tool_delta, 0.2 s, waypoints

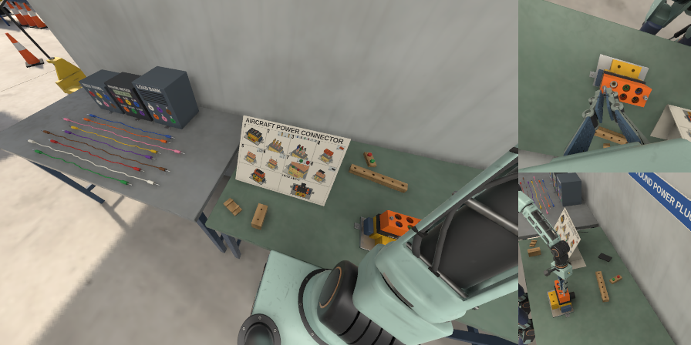R 557 497 179, 0 100 -1, -98 0 -19, 8. Base. Camera 698, 0 81 59, 100 0 0

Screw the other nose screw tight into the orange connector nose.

R500500507500500500492 B500500500
